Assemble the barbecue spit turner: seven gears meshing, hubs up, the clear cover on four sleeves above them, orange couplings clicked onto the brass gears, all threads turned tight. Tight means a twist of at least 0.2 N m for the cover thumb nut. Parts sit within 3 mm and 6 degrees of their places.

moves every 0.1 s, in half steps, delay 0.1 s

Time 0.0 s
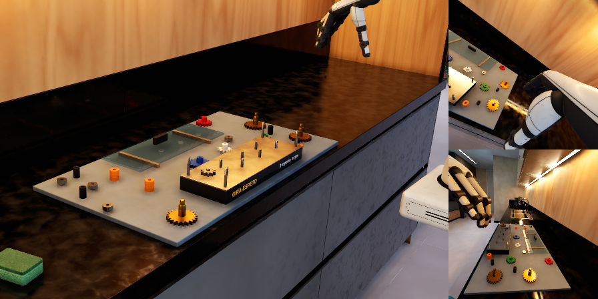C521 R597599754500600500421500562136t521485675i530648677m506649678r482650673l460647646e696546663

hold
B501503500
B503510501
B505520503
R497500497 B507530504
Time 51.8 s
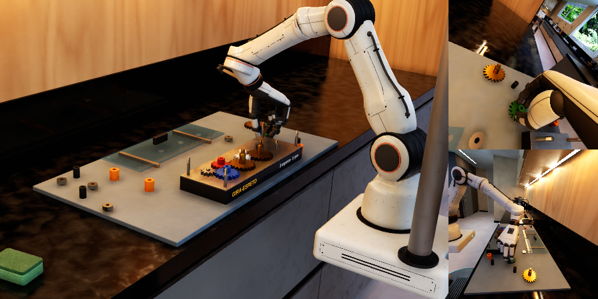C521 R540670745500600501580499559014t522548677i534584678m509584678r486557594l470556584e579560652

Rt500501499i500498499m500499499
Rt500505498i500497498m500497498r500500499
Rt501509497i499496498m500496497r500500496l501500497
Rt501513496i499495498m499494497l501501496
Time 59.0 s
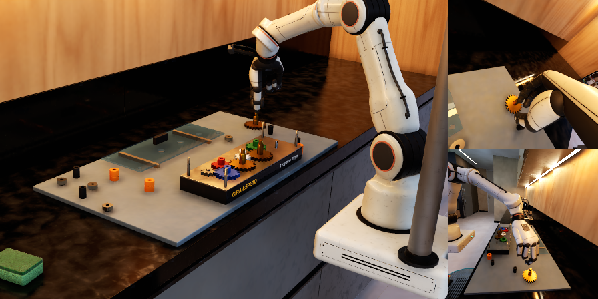C521 R535656776501600498507502600024t521544677i534589678m508589678r486557594l470555584e587560659

R503502525
hold
R499500498
R499500498
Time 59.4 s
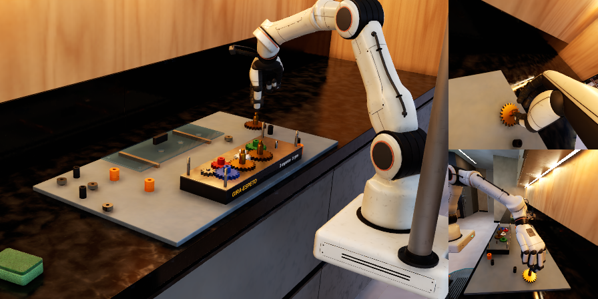C521 R535657781500600500506500600024t521544677i534589678m508589678r486557594l470555585e587561661

R499502498
R501512497
R499526498
R499536498
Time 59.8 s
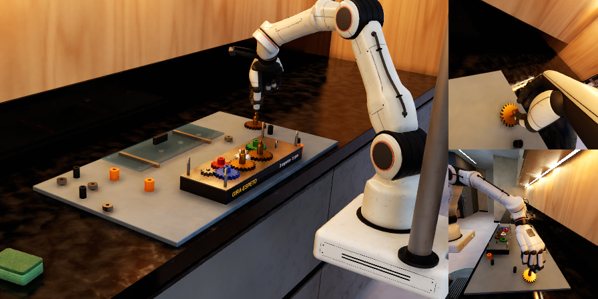C521 R535659781500600501506499600024t521544677i534589678m508589678r486557594l470555585e586562662

R501538497
R503534497
R502528499
R502516499
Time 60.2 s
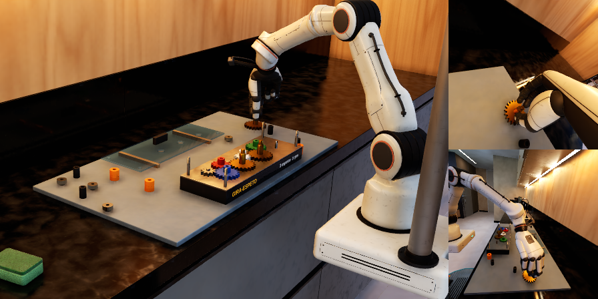C521 R535667781500600500506500600024t521544677i534589678m508589678r486557594l470555585e585564664

hold
R501496497
Rt500503500i500499500m501497500
Rt500505500i500496500m501495500
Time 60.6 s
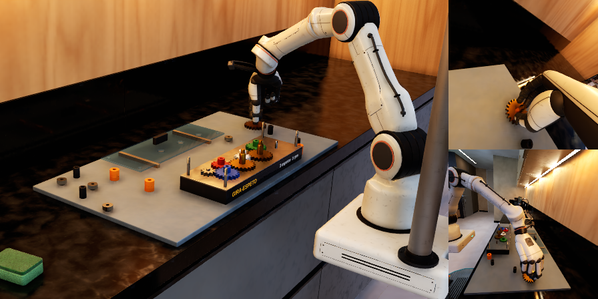C521 R535668781500600501506499600024t521544677i534589678m508589678r486557594l470555585e585564664

Rt500505500
Rt500505500i500496500m500495500
Rt500504500i500496500m500495500
Rt500504500m500499500
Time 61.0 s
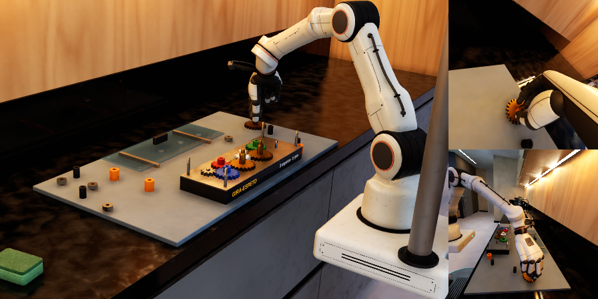C521 R535668781500600501506499600013t521550677i534585678m509584678r486557594l470555585e585564664

Rt500500499i500496500
Ri500496500
Ri500496500
Rt500504500i499500500m499497499
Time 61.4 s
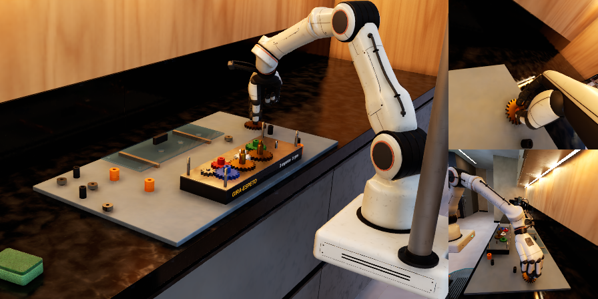C521 R535668781500600501506499600011t521550676i534581678m509584678r486557594l470555585e585564664

Rt501510498i498497499m499494498r500500497l500501497
Rt501513497i498496498m499493497r500500496l501500496
Rr500500496l501501496
Ri499494498r500500496l501501496
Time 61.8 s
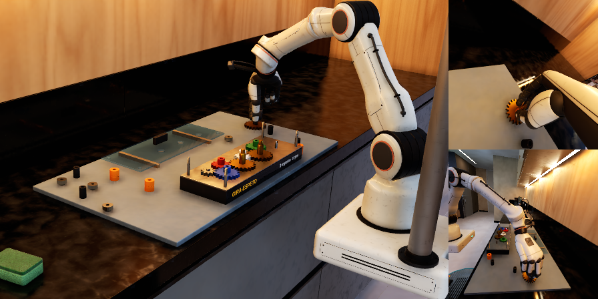C521 R535668781500600501506499600008t521552676i533581678m508582678r486557590l470556581e585564664

Rm500494498r500500496l501501496
Rt501511496r500501496
Rt501512496r500501496l500501497
Rr500501496l500501497
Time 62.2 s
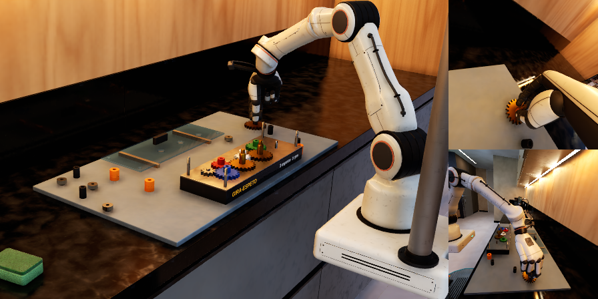C521 R535668781500600501506499600008t522552676i533580678m509582678r486557586l470557577e585564664

hold
Rt500512496m500493497r500501496l500501497
R501496497
Rt500513496i499494498r499502498
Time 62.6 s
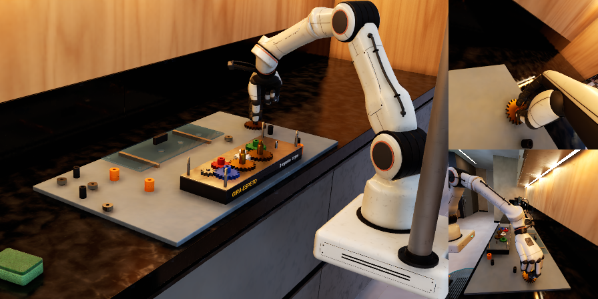C521 R535668781500600501506499600007t521552676i533580678m509582678r486558581l469559573e585564664

Rr499502499l500501499
Rr499502499
Rt500514496r500502499
R501486497m500492497
R501470497t500515495i499493497
R502442493t500515495m499491496
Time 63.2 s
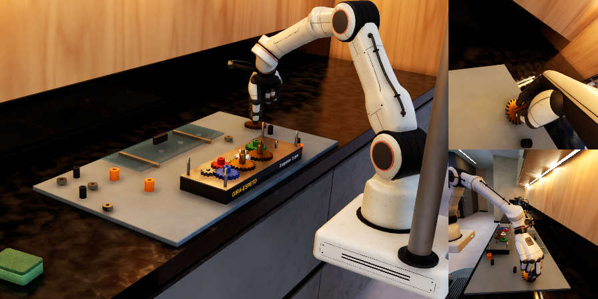C521 R535666781500600501506499600007t521553676i534580678m509582679r486561580l469560572e586563663

R503414486t501516494i498493497
R506402461500498500500t501516495i498494498
R510410427499496498500m500490495
R515432395499496498500
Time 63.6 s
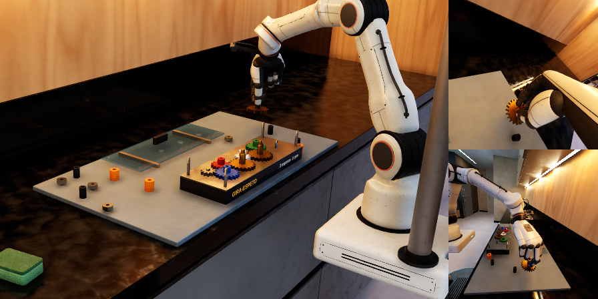C521 R536648773500600501505499600006t521553676i534580677m508583679r486561580l469560572e591555653

R517458378500494500500
R519480371497494499500
R520486368497494499500
R521486365497494499500
